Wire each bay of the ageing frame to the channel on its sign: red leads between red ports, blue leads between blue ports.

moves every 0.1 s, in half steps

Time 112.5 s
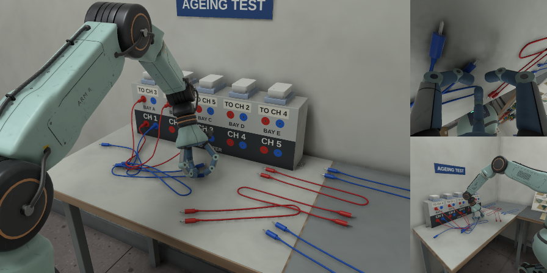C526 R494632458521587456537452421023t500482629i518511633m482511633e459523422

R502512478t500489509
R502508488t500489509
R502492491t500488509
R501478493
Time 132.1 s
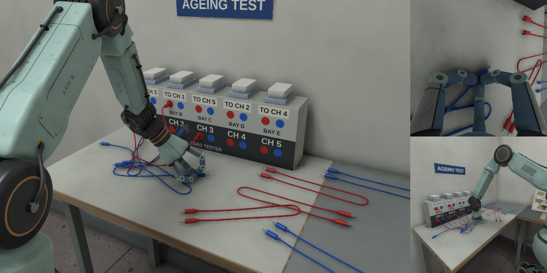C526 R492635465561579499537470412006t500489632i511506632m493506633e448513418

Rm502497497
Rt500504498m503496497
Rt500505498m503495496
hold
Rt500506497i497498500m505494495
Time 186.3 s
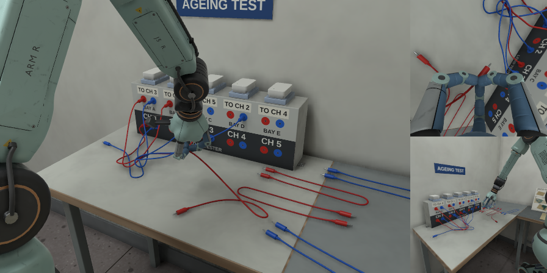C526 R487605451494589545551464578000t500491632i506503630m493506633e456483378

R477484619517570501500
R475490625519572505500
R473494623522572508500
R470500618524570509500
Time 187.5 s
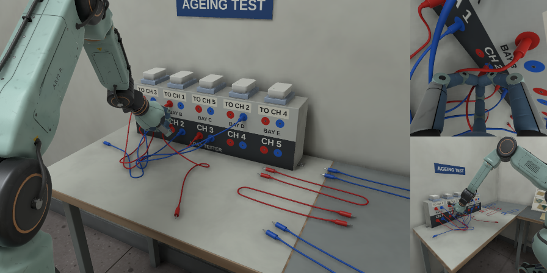C526 R466617510539572557592466480000t500492632i506503630m494507633e440506415

R470532533501498498500t500510493i489494492m513489488
R483518517t500508494i491495493m511490490
Rt500509494i490495493m512490489
Rt500510493i489494491m513489488
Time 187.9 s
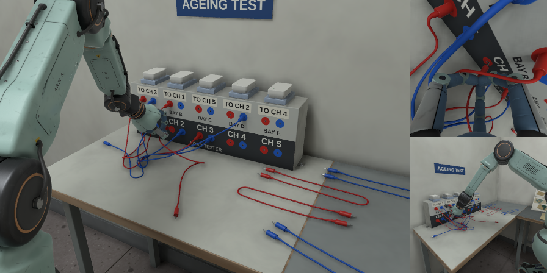C526 R462621514539572558592466481000t500492632i506503631m494507633e438511419

Rt500511492i487493490m515488486
Rt500512491i487492489m515488485
hold
hold
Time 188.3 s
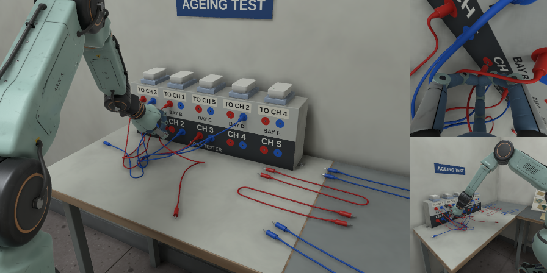C526 R462621514539572558592466481000t500492632i506503631m494507633e438511419

hold
hold
R496504505497508500500
R494506508496516502500
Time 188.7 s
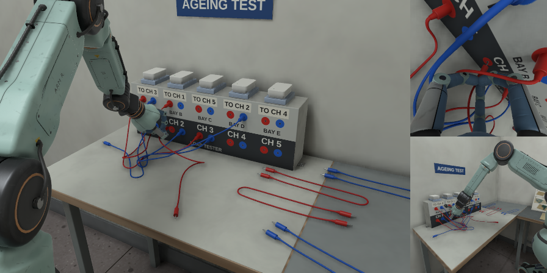C526 R462621514540572556592466478000t500492632i506503631m494507633e438511420

R492508506494518501500
R492510506494518501500
R499514507
R506516505497504500500
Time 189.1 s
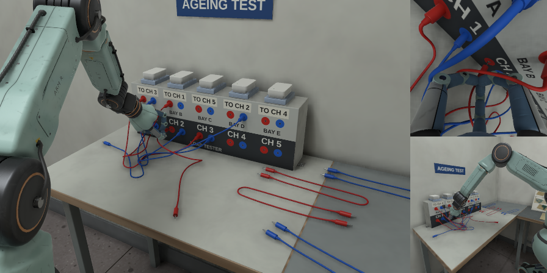C526 R461623515545574550589467468000t500492632i506503631m494507633e436515422

R513516503
R513514503
R512508507
R507502511
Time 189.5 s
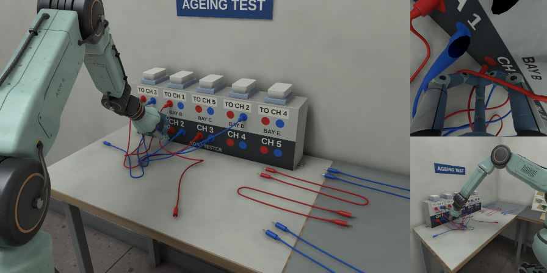C526 R463625515545575549589467468000t500492632i506503631m494507633e437517423

R505500512
Rm516487485
Ri487492489
hold
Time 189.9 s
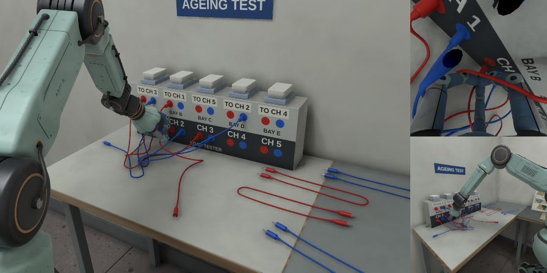C526 R463625516545575549589467468000t500492632i506503631m493507634e437517423

hold
hold
hold
hold
hold
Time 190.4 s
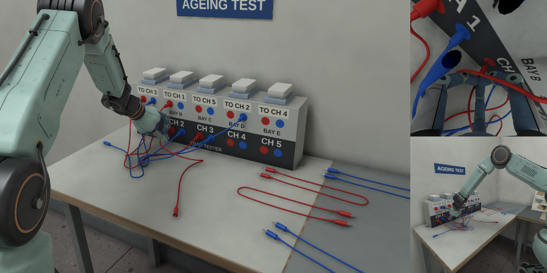C526 R463625516545575549589467468000t500492632i505503631m493507634e437517423

hold
hold
hold
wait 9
R503502503
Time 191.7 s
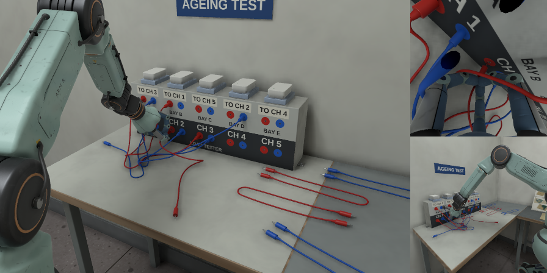C526 R463625516545575549589467468000t500492632i505503631m493507634e437517423

R500502497
R496502492
R495500488500498500500
R496494489501494498500t500509494i491495492m512489488
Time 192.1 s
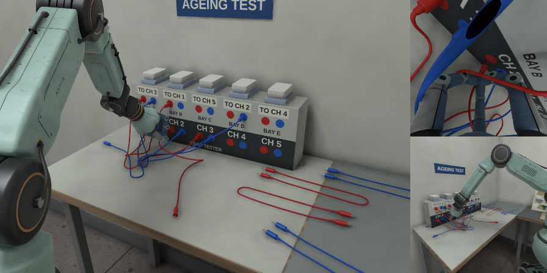C526 R463625514545574549589467469000t500492632i505503631m494507634e437515422

R501490493504488498500i491495493m512490489
R504488495504484498500
R504488495504484498500
hold
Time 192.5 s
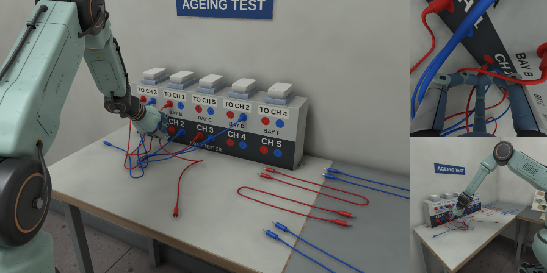C526 R463622513540572557592466478000t500492632i506503631m494507634e438512420

R501498498
hold
hold
hold
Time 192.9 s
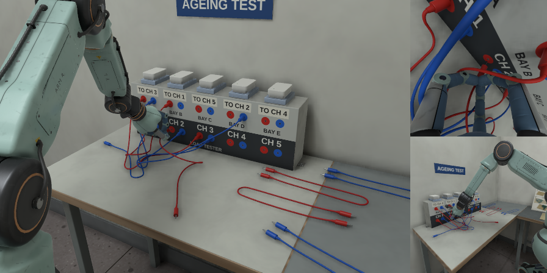C526 R463622513540572557592466478000t500492632i506503631m494507634e439512419

hold
hold
R493502505504510495500
R490504510508518491500
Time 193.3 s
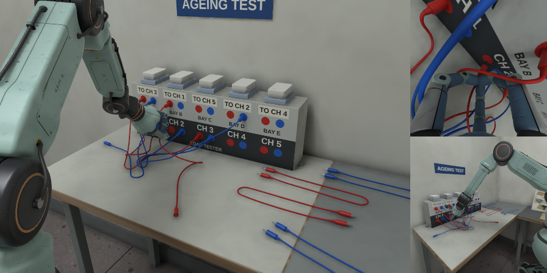C526 R462622513544570556590465473000t500492632i506503631m494507634e438512420

R495508509506514492500
R506510505t500510493i489494491m513489487
R512510505t500511492i488493489m515488485
R512510505t500509494i491495493m512489489
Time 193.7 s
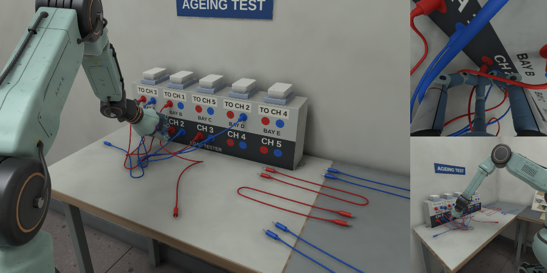C526 R464624515548568556588464469000t500492632i506503631m494507634e436516423

R508506506
R505502509
hold
Rt500510493i489494491m513489487
R502500504t500511492i488493489m515488485
Rt500512491i486492488m516487484
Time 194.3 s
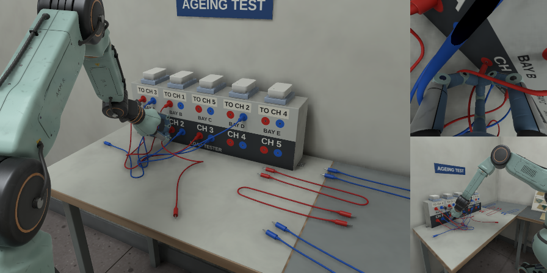C526 R464624516548568555588464469000t500492632i506503631m494507634e437517423

hold
hold
R503500505509494492500t500515488i483490484m519485479
R504500508520490485500i482490483m520485478
R502500510525488482500
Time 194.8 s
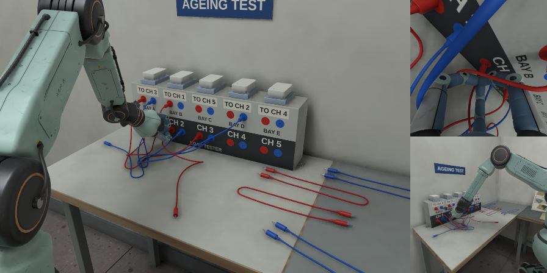C526 R465624516549561562587461470000t500492632i505503631m494508634e437517424

R502500510525486482500
R505500512525486482500
R504500514525486482500
R506500515525486482500
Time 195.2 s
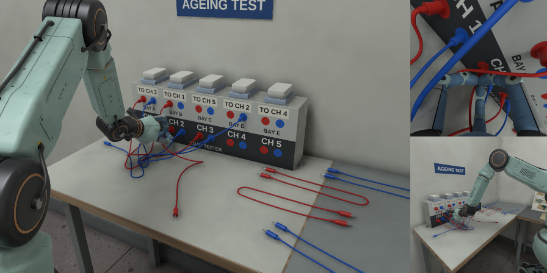C526 R464624517549543576584455471000t500492632i505503631m493508634e437522426

R506498518525488482500
R509498520517492488500
R512498523
R513496521
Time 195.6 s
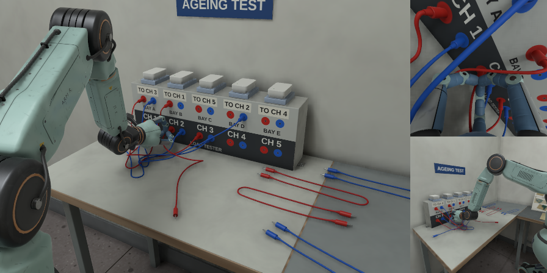C526 R464624518547531583583452471000t500492632i505503631m493507634e438526428

R515496526
R517496530
R519494531
R518494528
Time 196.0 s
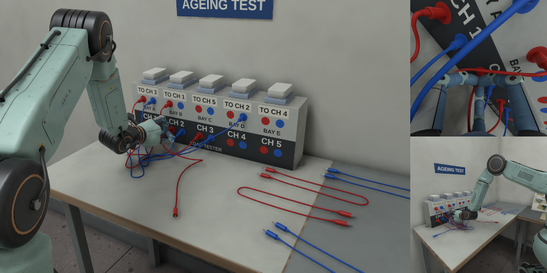C526 R465624519547531583583452471001t500491632i505503630m491506633e438527428

hold
hold
hold
R513494519
R507494511
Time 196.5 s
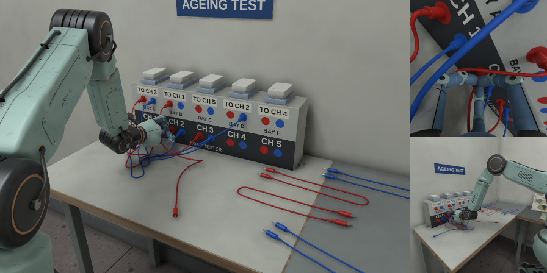C526 R465624519547531583583452471001t500490632i505503630m491506633e438527428

R503496503
R501496496
R499496494
hold
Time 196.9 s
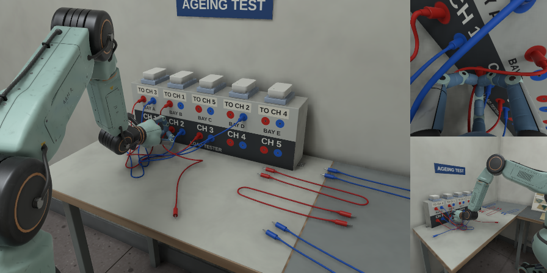C526 R465623519547530583583452470001t500491633i505503631m491506634e438526428

hold
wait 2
R500498500t500515488i485491485m520487480
R500500500t500506494i495497493m510493489
Rt500495498i507504499m497500496
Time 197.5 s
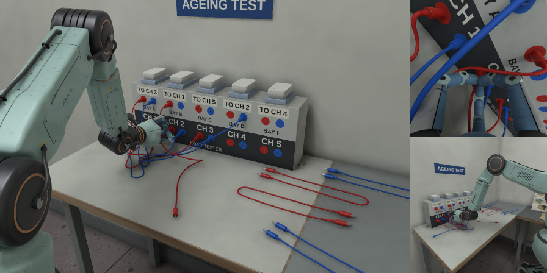C526 R465623519547530583582452470001t500491633i505503631m491506634e438526428

R497496495t500496499i507504501m497501498
R485486474t500487501i513508503m489505500
R473476451t500487501m488506501
R464470434t500488501i507504501m492504501
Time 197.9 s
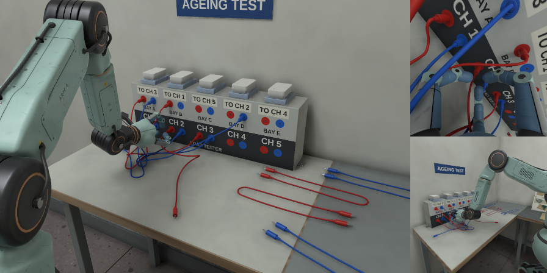C526 R461619512547530583583452470025t500478633i516510633m482510632e437522426

R457464423498498499500t500493500m498501500
R450460420487494497500
R440462425473486495500t500499500
R427474450454472493500
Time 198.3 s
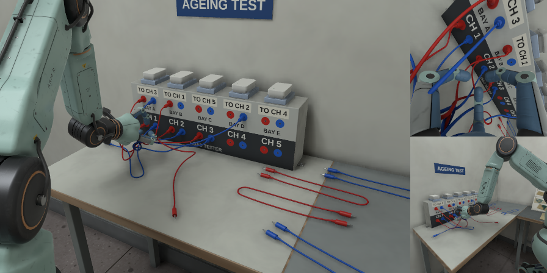C526 R450611498543541581583448482028t500476632i518511633m481511632e432507417

R414486473441456490500t500500501
R409488503444444493500t500502500
R416498524447440498500t500504500
R430502531459446502500
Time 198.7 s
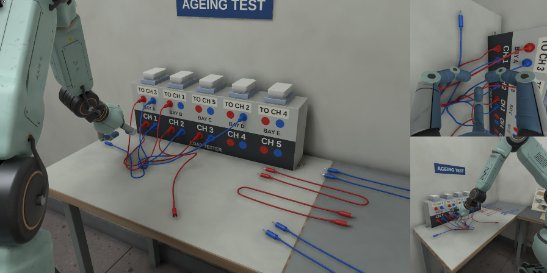C526 R433611497519567571578446530028t500477633i518511633m481511632e431496406

R442504530472450505500
R450506529476454506500t500501500
R445512538478444508500
R434520549479430513500
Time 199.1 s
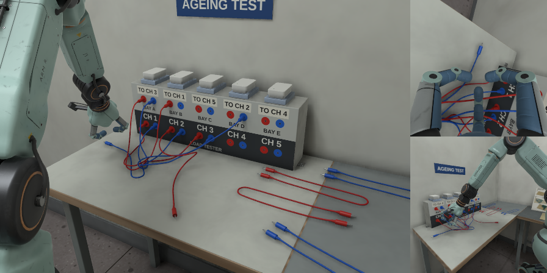C526 R418614504487581557558460571026t500479633i518511633m481511632e433498409

R441530552484426516500
R454536553493428521500
R475544546499444520500
R495550537501466514500
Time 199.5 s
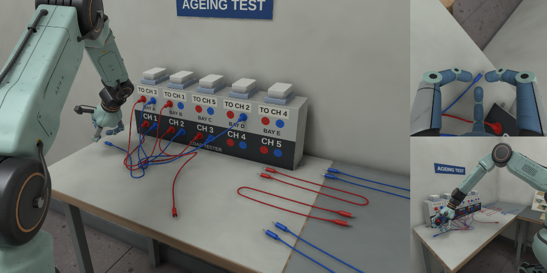C526 R409623514455581538524470592026t500479633i518511633m481511632e437514422

R504538524504482508500
hold
R502502501
hold
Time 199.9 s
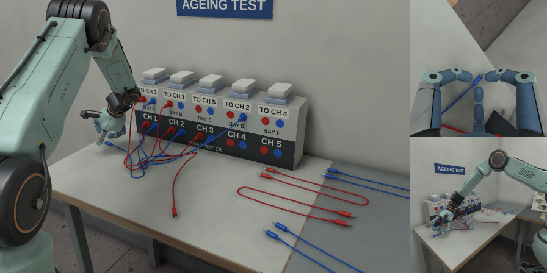C526 R409626516451579537520469593026t500479633i518511633m481511632e438521426

hold
hold
hold
R505514509500498500500i499499500
R513528519500496500500t500504498i495497497m505497498
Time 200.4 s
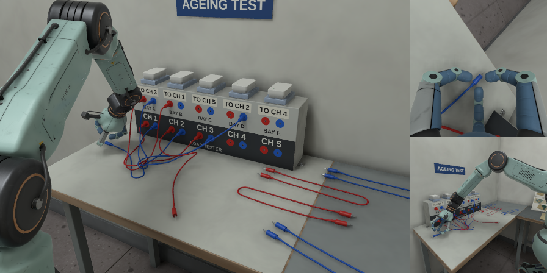C526 R409627516450579537519469593026t500479633i518511633m481511632e439522426

R516534524498496499500t500503500i498499500m503499500
R513532521500496500500t500504498i495497497m505497497
R508530512t500499501i501501501m499500501
R503526503t500503499i495497498m505497498
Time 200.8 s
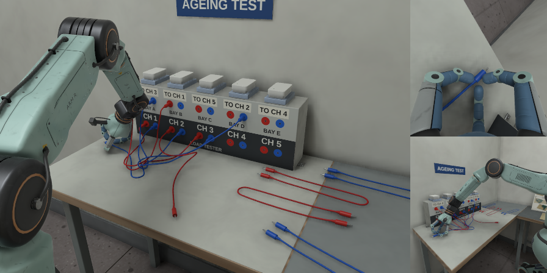C526 R412635521449579535517469594018t500482632i514508631m485508631e440531430

R500518500t500499501i502501502m498501502
R500514500
R500514503500500500500t500497502
Rt500503502i496498501m501498502
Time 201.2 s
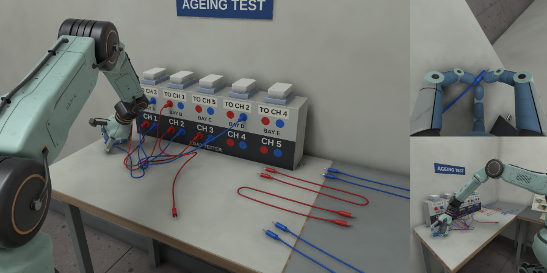C526 R412635520450579534517470594017t500483631i515509633m487508631e440532430

Ri496498500m502498502
Rt500504501i495497500
Rt500504501i495497500m503497501
Rt500504500m503496500
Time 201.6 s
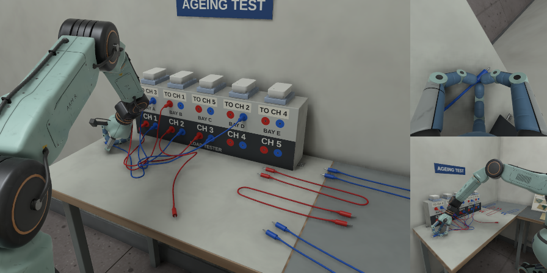C526 R412635520450579535517470594008t500488632i510506633m490507633e440532430

Rt500504501i499500500m503496500
Rt500502499i497498498m502497498
Rt500503497i494496496m504496496
hold
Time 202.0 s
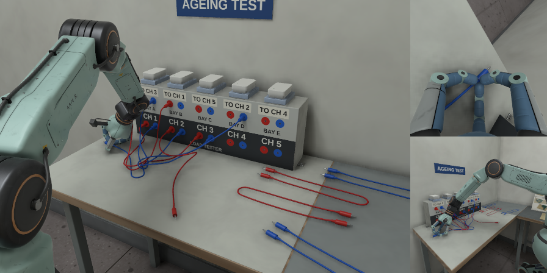C526 R413635520450579535517470594005t500489632i510506632m492506632e440532430

Rt500502498i496497498
Rt500503498
Rm504496496
Rt500504497m505496495
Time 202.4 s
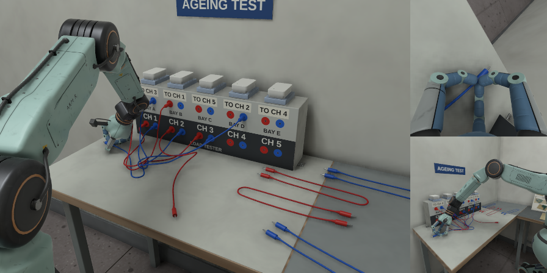C526 R412636520450579535517469594004t500489632i507504630m492506632e440532430

R497508500
R498490496t500505496i497499500m506494494
R499466489
R500432482t500506496i493496496m508494494
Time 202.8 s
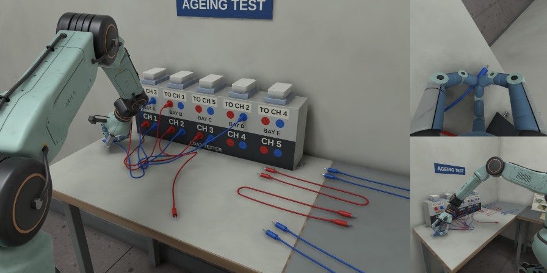C526 R412631519450579535517470594002t500490631i506503630m492506631e440529429

R505408475500504500500
R522396464502526504500t500507496i493496495m509494493
R542394452503552505500t500508495i493496495m510493492
R567404444503572505500i492496494m511493491
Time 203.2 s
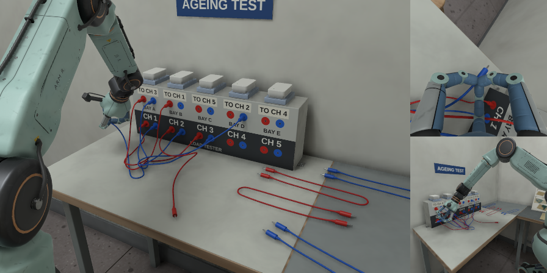C526 R419608511459577549542468585001t500490632i505503629m492506632e441507416

R583424444502578504500t500509495i491495494m512492491
R586444449500574500500t500509494i490495493m512492490
R577460457498564499500t500510493m513491489
R569468466498558499500t500511492i489494491m514490487
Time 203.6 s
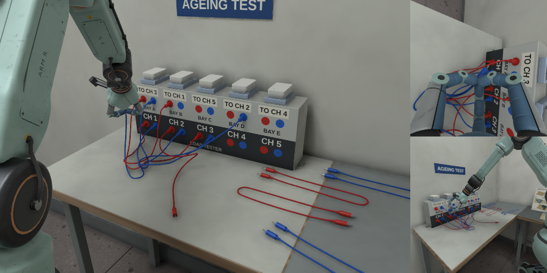C526 R437596501489576564579468552001t500490632i505503630m492506632e441491398

R560476477501550498500i488493491m515490487
R550484487503540497500t500512491i488493490
R547490487503538497500t500510493i489494492m514491489
R544488487501536498500t500510494i491495493m512492490
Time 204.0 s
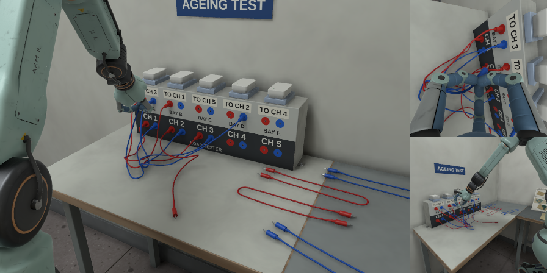C526 R448593498508575566590467527001t500490632i505502630m492506633e440487392

R552490491501540498500t500509494i491496494
R571496505504556498500i491495494
R582504524505564497500t500510493i490494492m513491489
R565518544504544498500t500511492i488494491m514490487
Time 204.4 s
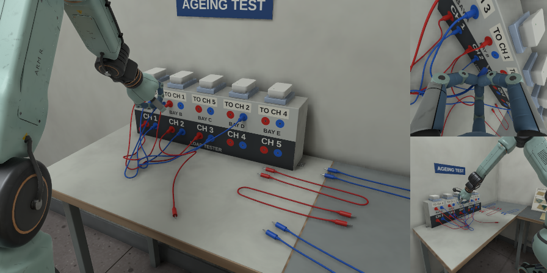C526 R465592499535573559593466486000t500491633i505503631m492506633e440488395

R543526554501520498500t500512491i487493489m516489486
R529524550t500511492i488494491m515490487
R518518535t500513491i487493489m516489485
R509508518
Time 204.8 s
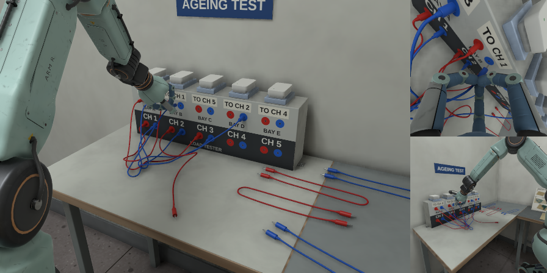C526 R471597508539573557592465482000t500491633i505503631m492506633e442496404

Rt500509494i491495493m512491490
Rt500509493
hold
hold
hold
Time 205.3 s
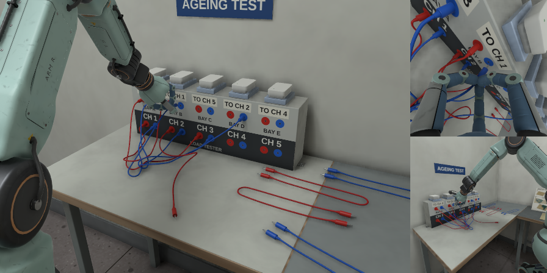C526 R471597508539572557592465482000t500491633i505503631m492506634e442496405

hold
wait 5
R499500502
R498504506504500498500
R498508512508500496500
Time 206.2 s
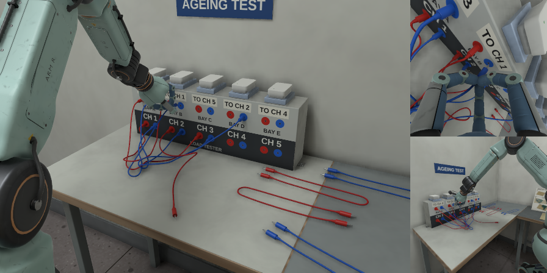C526 R471597509539571558592465481000t500491633i505503631m492506634e442497405

R502512510
R506510505
R510510503
R512508505
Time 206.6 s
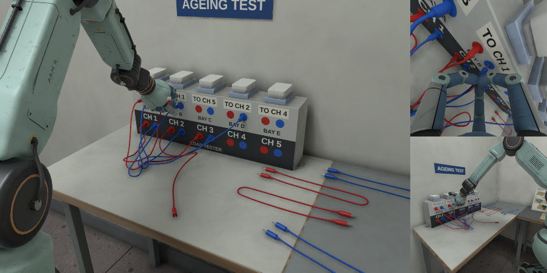C526 R473600511540570560591464480000t500491633i505503631m492506634e442498407

R509506508
R506502508
hold
R502498504t500511492i489494491m514491488
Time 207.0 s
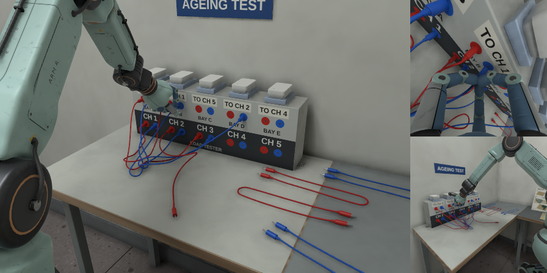C526 R474600511540570560591464481000t500491633i505503631m492506634e443499408

R502500504t500512491i488493490m515490486
Rt500513490i486492488m517489484
hold
Rt500511492i488493491m515490487
Rt500510493i490495493m512491489
